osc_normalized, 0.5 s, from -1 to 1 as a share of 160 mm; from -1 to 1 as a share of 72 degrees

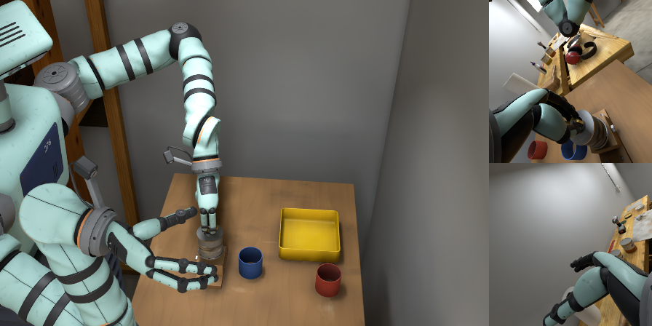R 474 -347 462, 92 38 -7, 37 -92 -13, 81, tips 13 -10 103, 18 89 104, 3 90 105. L 417 20 136, 0 1 -100, -29 96 1, 9, tips 14 -30 103, 19 -49 104, 5 -53 105. Base. Camera 578 -835 965, -7 79 -61, 100 9 -1

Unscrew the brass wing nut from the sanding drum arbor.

[0.000, -0.006, -0.002, 0.000, 0.000, 0.000, -1.00, 0.000, 0.000, 0.000, 0.000, 0.000, 0.000, 0.000, 0.000, 0.000, 0.005, -0.010, 0.005, 0.000, -0.005, 0.371, 0.69, -0.006, 0.078, 0.025, 0.003, -0.038, 0.010, 0.003, -0.040, 0.013, 0.000, 0.000, 0.000]
